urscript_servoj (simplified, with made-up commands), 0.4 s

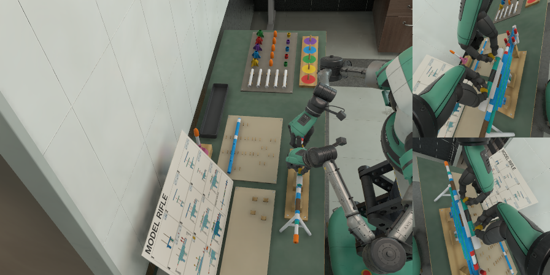R joints 75 40 -57 129 -118 86 -141, 413 -20 1019, 0 0 -100, 78 63 0, 5, tips 15 36 123, 24 55 125, 5 56 125, -10 43 56, -22 42 51. L joints 71 55 -55 128 75 -74 16, 423 79 1001, 0 0 -100, -63 78 0, 6, tips 15 -35 124, 24 -56 125, 6 -56 125, -10 -43 56, -22 -42 51. Torso joints 239. Base. Camera 540 981 2188, 15 -66 -74, -99 -9 -12
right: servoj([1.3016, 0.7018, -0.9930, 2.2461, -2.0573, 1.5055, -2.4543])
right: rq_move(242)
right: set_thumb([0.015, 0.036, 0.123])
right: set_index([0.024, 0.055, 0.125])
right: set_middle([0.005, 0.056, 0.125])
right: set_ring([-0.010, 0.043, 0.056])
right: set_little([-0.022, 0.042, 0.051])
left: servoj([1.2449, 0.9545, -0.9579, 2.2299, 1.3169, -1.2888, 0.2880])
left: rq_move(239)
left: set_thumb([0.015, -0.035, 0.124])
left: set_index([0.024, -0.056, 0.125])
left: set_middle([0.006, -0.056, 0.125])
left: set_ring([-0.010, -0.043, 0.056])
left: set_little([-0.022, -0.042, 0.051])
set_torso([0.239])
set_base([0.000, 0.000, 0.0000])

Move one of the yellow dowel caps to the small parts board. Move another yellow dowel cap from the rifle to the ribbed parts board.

right: servoj([1.3110, 0.6457, -1.0287, 2.2178, -2.0959, 1.5091, -2.4296])
right: rq_move(255)
right: set_thumb([0.017, 0.054, 0.117])
right: set_index([0.022, 0.045, 0.121])
right: set_middle([0.005, 0.047, 0.121])
right: set_little([-0.021, 0.042, 0.051])
left: servoj([1.2441, 0.9546, -0.9587, 2.2295, 1.3165, -1.2880, 0.2876])
left: rq_move(255)
left: set_thumb([0.017, -0.051, 0.118])
left: set_index([0.022, -0.047, 0.122])
left: set_middle([0.006, -0.048, 0.121])
left: set_little([-0.021, -0.041, 0.051])
set_base([0.000, 0.000, -0.0005])
